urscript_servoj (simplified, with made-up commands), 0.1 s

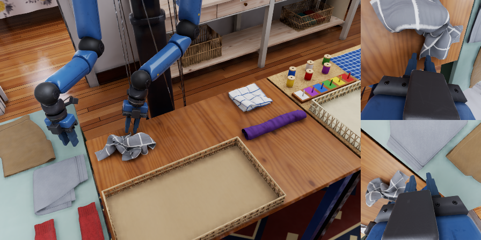R joints 23 8 90 2 -96 0, 460 -373 93, 7 1 -100, -39 -92 -4, 29. L joints -47 7 78 6 -61 48, 390 -152 34, 22 -36 -91, 1 -93 37, 23. Torso joints 785. Base. Camera 1243 -28 872, -71 7 -70, 17 98 -7
right: servoj([0.4025, 0.1483, 1.5755, 0.0357, -1.6733, -0.0002])
right: rq_move(177)
left: servoj([-0.8128, 0.1302, 1.3545, 0.1046, -1.0709, 0.8385])
left: rq_move(192)
set_torso([0.785])
set_base([0.000, 0.000, 0.0000])

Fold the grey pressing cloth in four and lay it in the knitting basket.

left: servoj([-0.8178, 0.1520, 1.2988, 0.1118, -1.0323, 0.8461])
set_base([0.000, 0.000, -0.0004])
